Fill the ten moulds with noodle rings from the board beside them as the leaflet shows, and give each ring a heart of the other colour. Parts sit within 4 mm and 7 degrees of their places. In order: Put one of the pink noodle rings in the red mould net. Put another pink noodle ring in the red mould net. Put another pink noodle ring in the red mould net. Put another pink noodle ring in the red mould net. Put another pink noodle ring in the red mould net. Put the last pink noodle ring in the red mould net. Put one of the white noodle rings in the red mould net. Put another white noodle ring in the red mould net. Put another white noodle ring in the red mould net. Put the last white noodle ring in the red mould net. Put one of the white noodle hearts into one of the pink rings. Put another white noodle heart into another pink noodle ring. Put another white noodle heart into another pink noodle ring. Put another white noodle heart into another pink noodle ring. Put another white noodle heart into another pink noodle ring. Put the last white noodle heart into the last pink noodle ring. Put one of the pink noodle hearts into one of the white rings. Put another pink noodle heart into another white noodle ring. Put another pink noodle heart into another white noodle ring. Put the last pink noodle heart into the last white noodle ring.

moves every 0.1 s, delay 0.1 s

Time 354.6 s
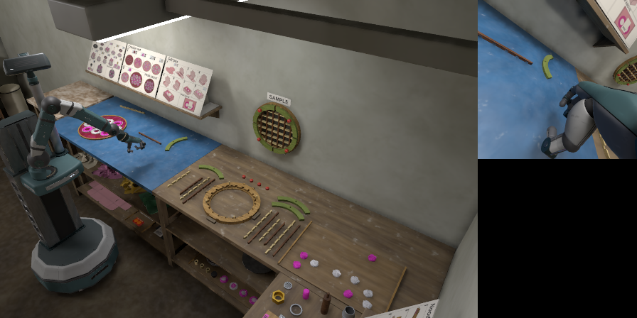C536 R334819706500600500589500546030t516516607i516578608m506544574e247709661

B574500499
B575500499
B576500499
B576500499
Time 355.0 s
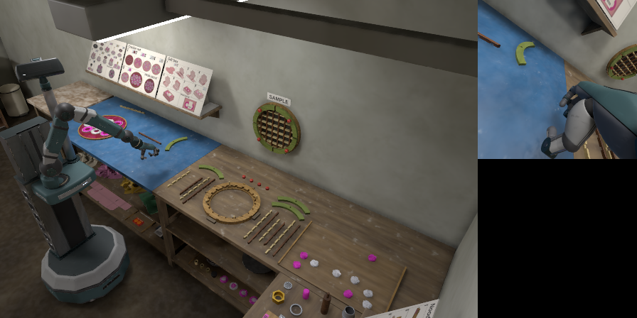C536 R357819689500600500589500546030t516516607i516578608m506544574e274709641

B576500499
B576500499
B576500499
B576500499
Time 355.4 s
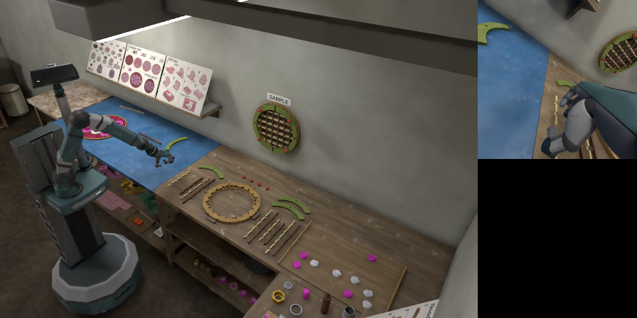C536 R388819667500600500589500546030t516516607i516578608m506544574e300709622

B576500499
B576500499
B575500500
B574500500
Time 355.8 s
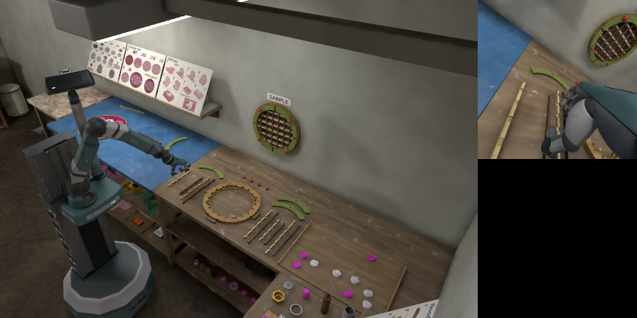C536 R411819649500600500589500546030t516516607i516578608m506544574e327709602

B573500499
B572500499
B570500499
B568500499
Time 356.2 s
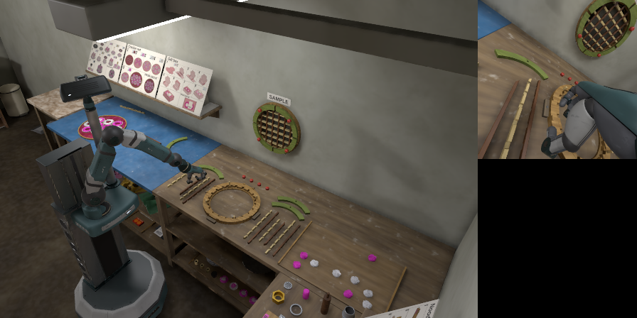C536 R440819628500600500589500546030t516516607i516578608m506544574e353709583

B567500499
B565500500
B563500500
B561500499
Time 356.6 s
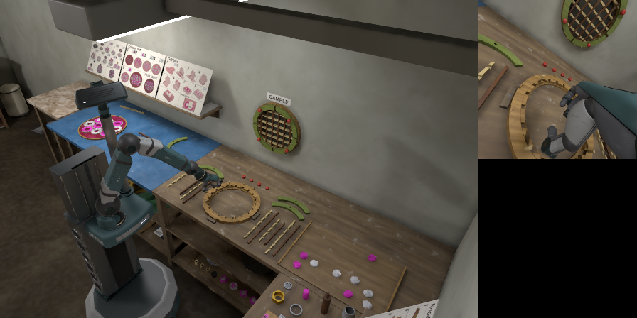C536 R462819612500600500589500545030t516516607i516578608m506544574e375709566

B559500499
B556500499
B554500500
B551500500
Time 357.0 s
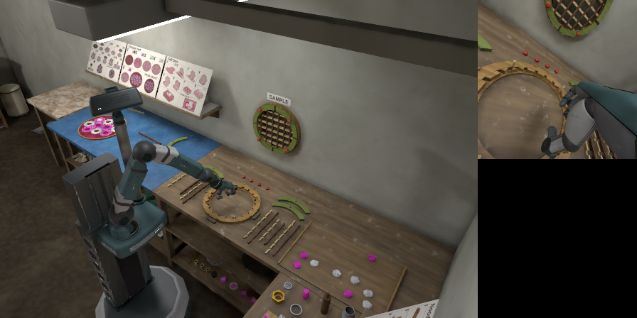C536 R480819598500600500589500545030t516516607i516578608m506544574e395709552

B548500500
B545500499
B543500499
B539500499
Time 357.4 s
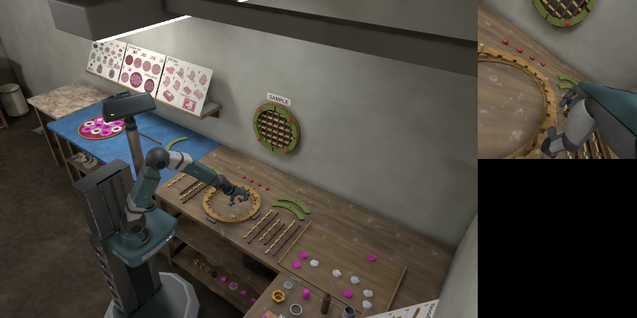C536 R496819586500600500589500545030t516516607i516578608m506544574e411709540

B536500500
B532500500
B529500500
B526500500
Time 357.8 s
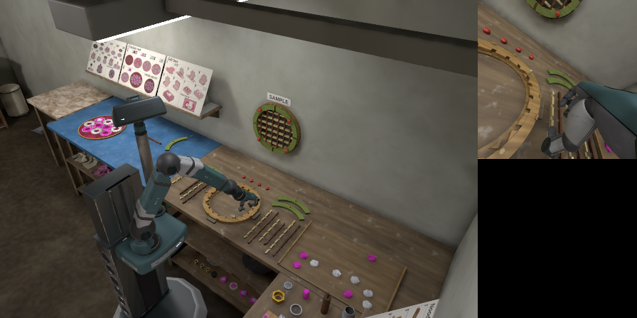C536 R507819578500600500589500545030t516516607i516578608m506544574e423709531

B523500500
B519500500
B515500500
B511500500
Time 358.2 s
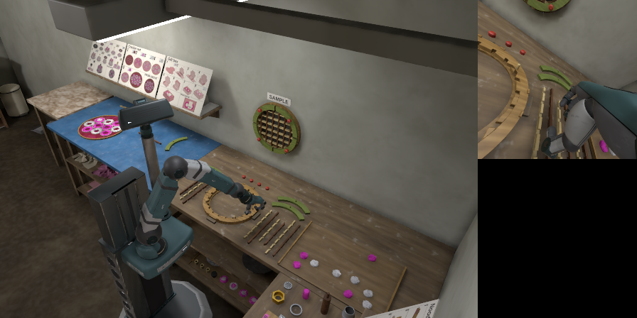C536 R514819572500600500589500545030t516516607i516578608m506544574e430709526

B507500500
B504500500
hold
hold
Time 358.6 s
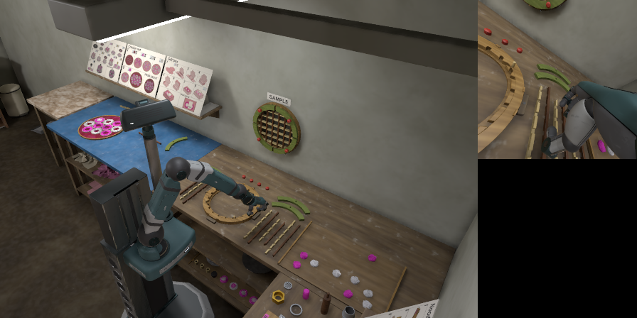C536 R516819571500600500589500545030t516516607i516578608m506544574e432709524

hold
R504500496500501500500
R509501490500503500500
R516503483500505500500
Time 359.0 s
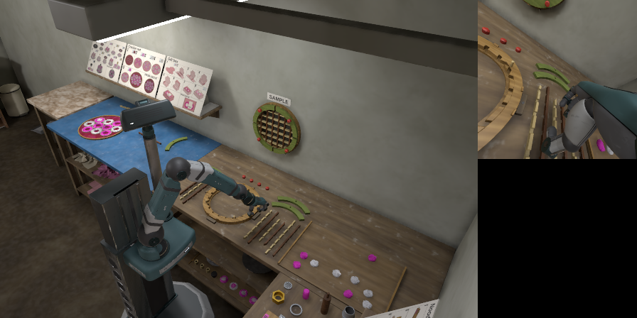C536 R519819569500600500591500542030t516516607i516578608m506544574e433710524

R524504476500506500500
R531505468500508500500
R537505462500509499500
R539506459500510499500
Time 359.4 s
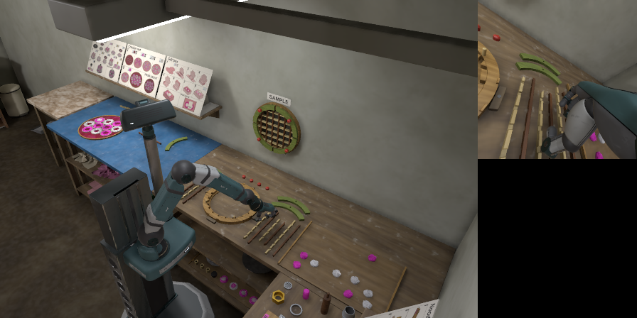C536 R533821555500600500595500531030t516516607i516578608m506544574e440713522

R540506458500510500500
R539506458500509500500
R539506458500509499500
R539506458500508499500
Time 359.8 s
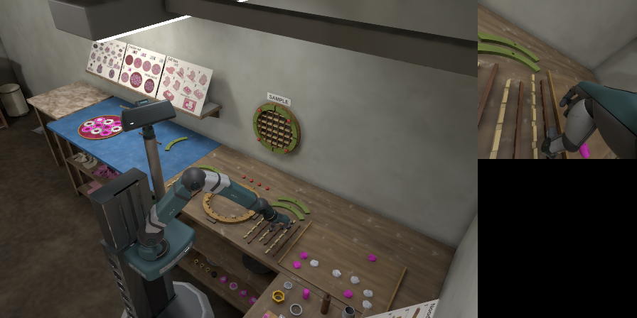C536 R548824541499600500598500519030t516516607i516578608m506544574e450720517

R540506458500508499500
R540507458500507499500
R539507458500507499500
R537507459500507499500
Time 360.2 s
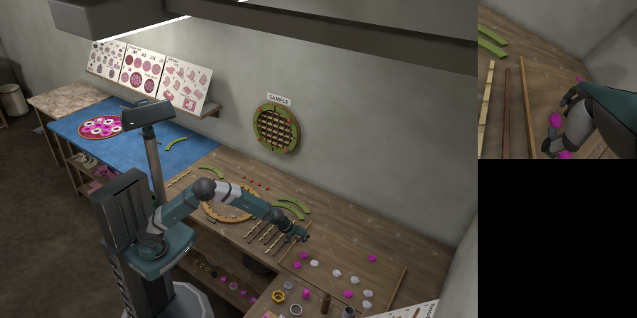C536 R566826524500600500600500507030t516516607i516578608m506544574e461730512

R535508462500506500500
R530509468500505500500
R524510475500503499500
R515509483500502498500
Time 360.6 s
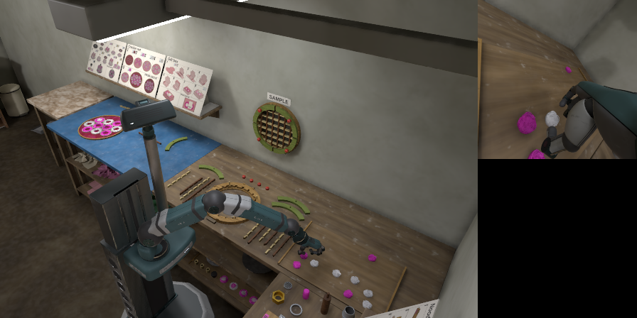C536 R579830510499600500600501500030t516516607i516578608m506544574e470742507

R508508490500501499500
R503504495
hold
hold
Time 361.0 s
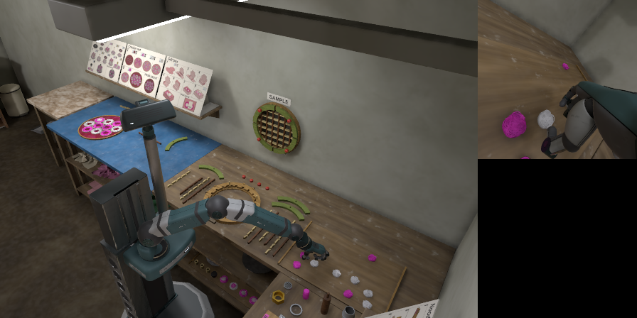C536 R581833508500600500600500499030t516516607i516578608m506544574e471745506

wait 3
R500500500500500500500
hold
hold
R501508501
R502517502
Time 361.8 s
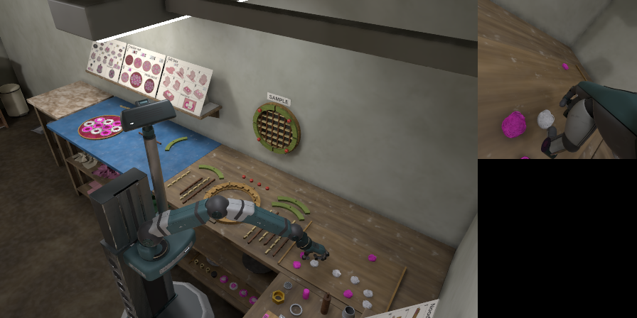C536 R581834508500600500600500499030t516516607i516578608m506544574e472745506

R503521502
R502519501
R500513500
R500508500
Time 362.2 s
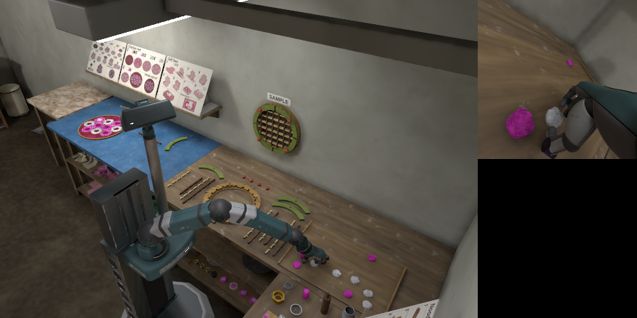C536 R582842508500600500600500499030t516516607i516578608m506544574e474750506

R500503500
hold
hold
Rt501505500i501495500
hold
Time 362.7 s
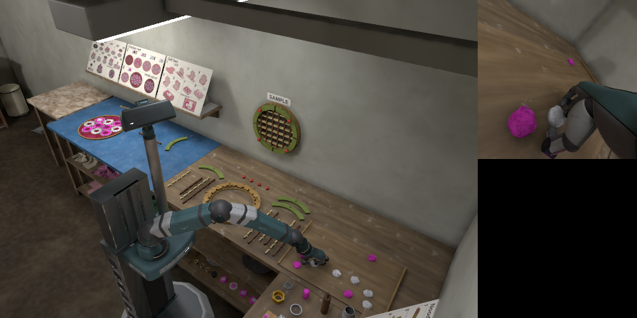C536 R582843508500600500600500499027t516518607i516576608m506544574e474750506

Ri500495500
Rt500503500i500495500
Rt500501500i500498500
Rt499500499i500498499
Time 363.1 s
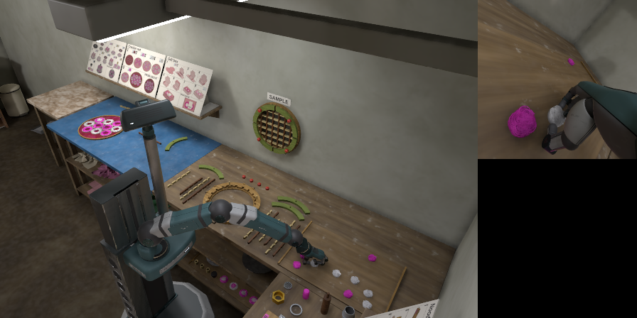C536 R582842508500600500600500499023t517520607i517572608m506544574e474750506

Rt500502499i501497499m500500497
Rt500504498i501495498
R500497500m500500497
R500491500t501506499i501494499m500500497
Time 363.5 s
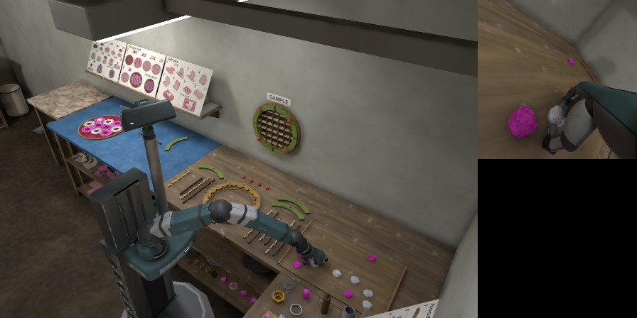C536 R582842508500600500600500499021t516521606i517571607m506544571e474750506

R497483503500499500500m500500497
R491475508m500500497
R482472517500497500500t500506499i500494498m500500497
R473474527500495500500m500500497
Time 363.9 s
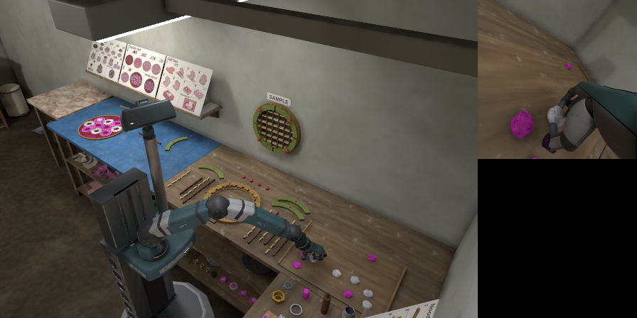C536 R578833512500600500600500501020t517522606i517570608m506544568e470741507

R466480535500494500500
R463486539500494501500i501494498m500500497
R461490540500493501500
R461492541500493501500
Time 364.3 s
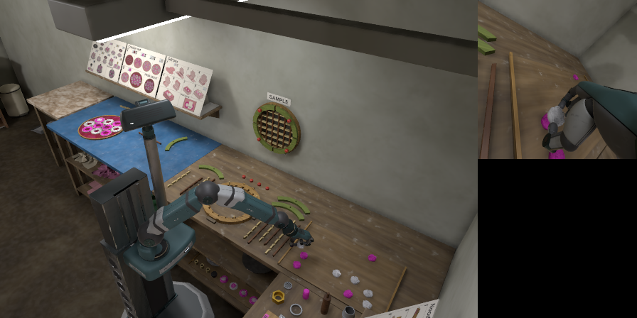C536 R562826527501600500599499511020t517522607i517570608m506544564e459727513

R461493542500492501500m500501498
R461494542500492501500
R460495542500492501500
R461495542500491501500
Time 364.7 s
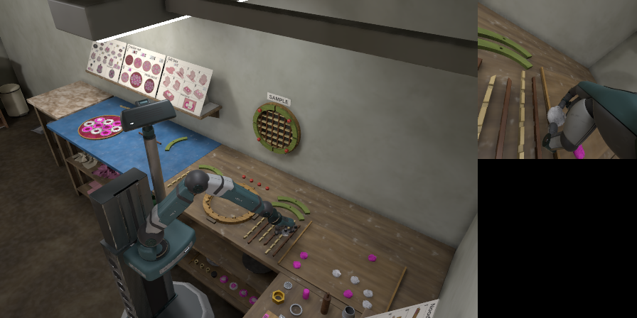C536 R545823544501600500597499522021t517522607i517570608m506545563e448718518

R461495542500491501500
R460494543500491500500
R461494542500490500500
R462495541500490501500
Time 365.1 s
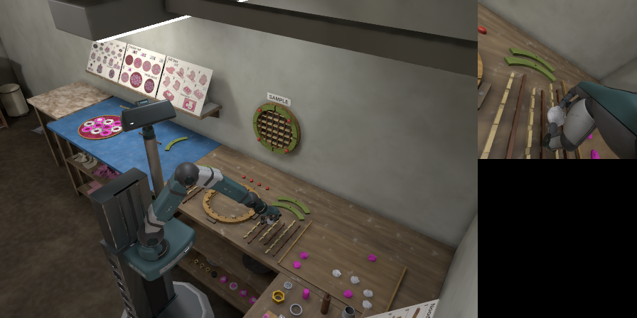C536 R528821561501600500593499536021t517522607i517570608m506545563e438712523

R466496537500491501500
R471496532500493501500
R478496524501494501500
R485498517500496500500
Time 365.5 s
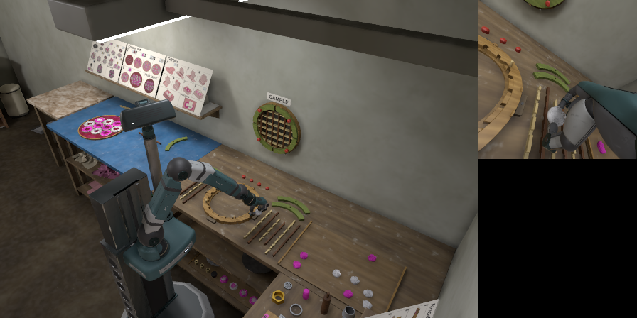C536 R516819573500600500588500547021t517522607i517570608m506545563e432710525

R492499510
R496499505
R499500502500500501500
hold
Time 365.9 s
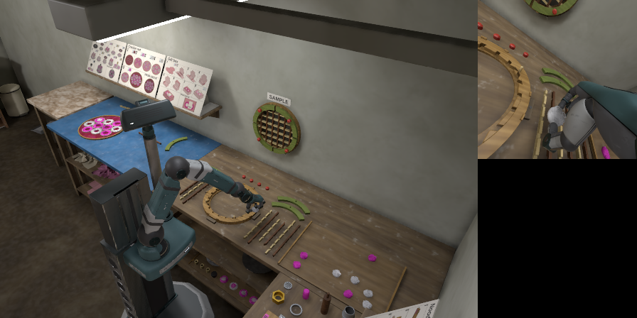C536 R513819576500600500587500548021t517522607i517570608m506545563e431709526

R500500500500500500500
hold
B497500500
B493500500
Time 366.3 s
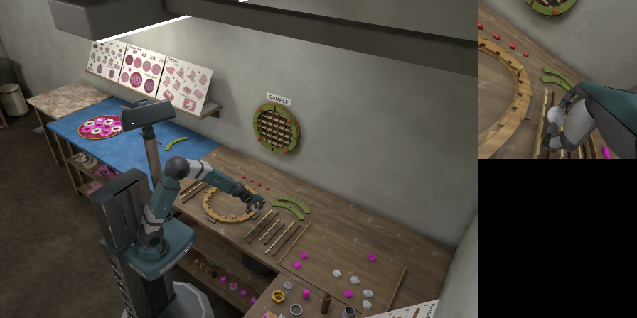C536 R513819576500600500587500548021t517522607i517570608m506545563e431709526

B489500500
B486500500
B482500500
B478500500
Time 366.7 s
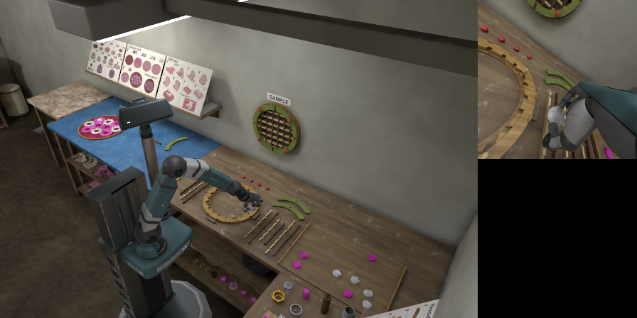C536 R508819579500600500587500548021t517522607i517570608m506545563e426709530

B475500500
B472500500
B468500500
B465500500
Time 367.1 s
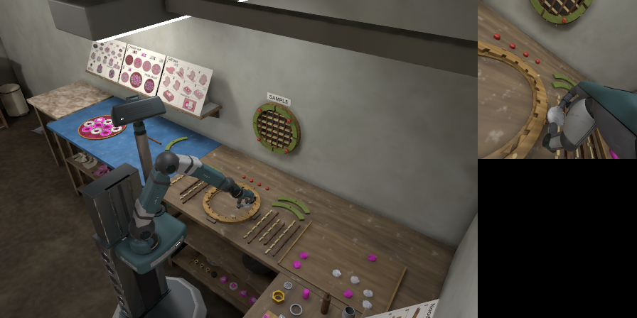C536 R499819587500600500587500548021t517522607i517570608m506545563e416709537

B462500500
B459500500
B455500500
B452500500
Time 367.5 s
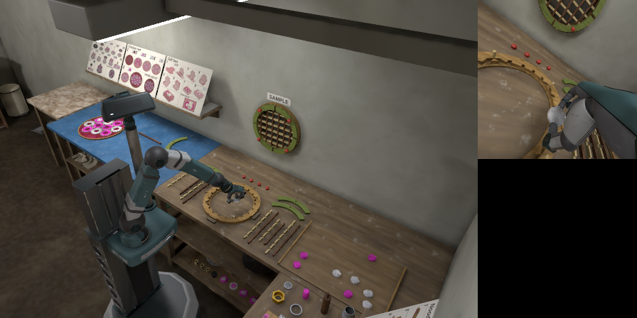C536 R482819599500600500587500548021t517522607i517570608m506545563e402709548

B450500500
B447500500
B444500500
B442500500
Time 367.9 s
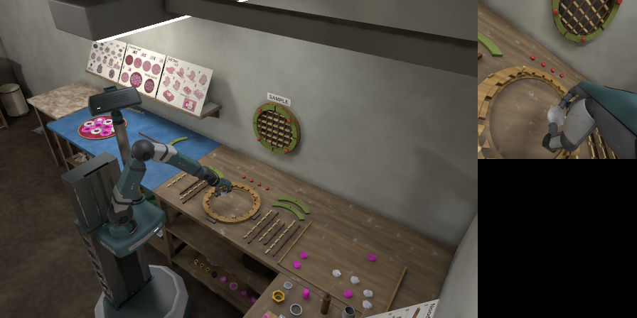C536 R466819611500600500587500548021t517522607i517570608m506545563e383709561

B440500500
R500500500 B437500500
B435500500
B434500500
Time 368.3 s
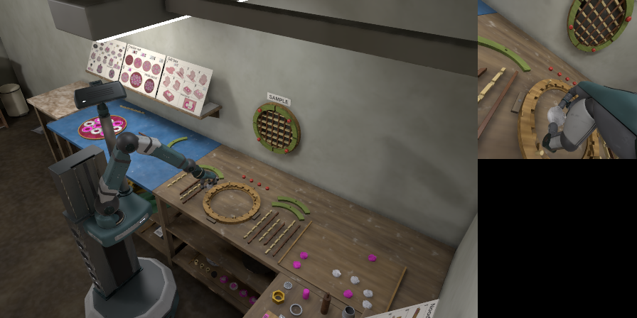C536 R444819627500600500587500548021t517522607i517570608m506545563e362709578

B432500500
B430500500
B428500500
B427500499
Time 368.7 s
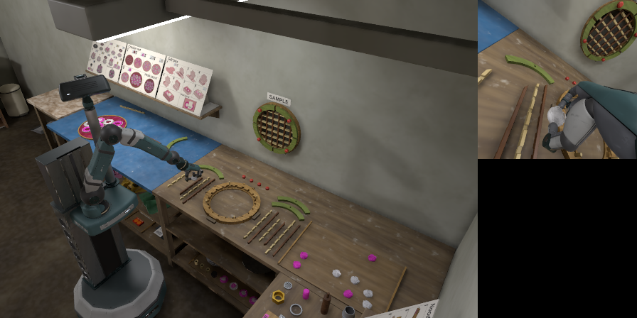C536 R420819646500600500587500548021t517522607i517570608m506545563e337709596

B427500499
B426500500
B425500500
B424500500
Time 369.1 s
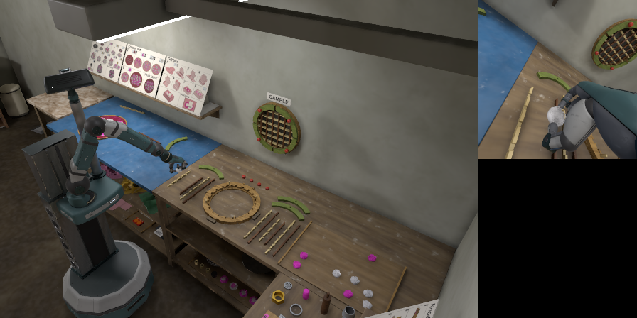C536 R394819665500600500588500548021t517522607i517570608m506545563e311709615

B423500500
B424500500
B424500500
B423500500
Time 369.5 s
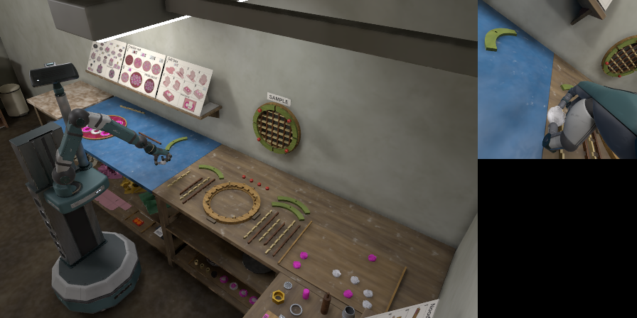C536 R367819685500600500588500548021t517522607i517570608m506545563e285709635

B423500500
B424500500
B426500500
B426500500
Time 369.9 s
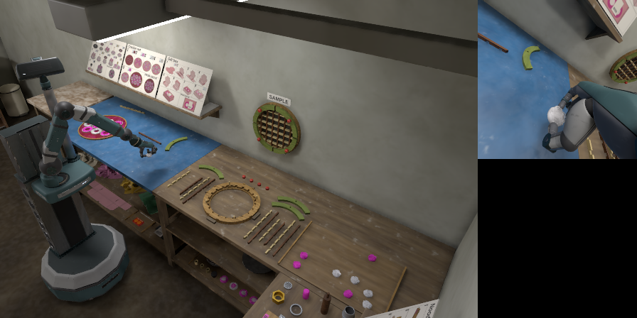C536 R338819707500600500588500548021t517522607i517570608m506545563e258709655

B426500500
B428500500
B430500500
B431500500
